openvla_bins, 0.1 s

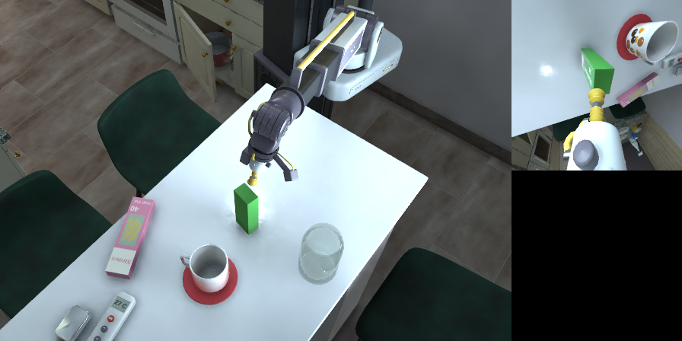R -8 28 1220, -22 69 69, -50 53 -68, 40. Camera 1217, 0 -56 -83

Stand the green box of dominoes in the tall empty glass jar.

125 130 128 135 136 123 255
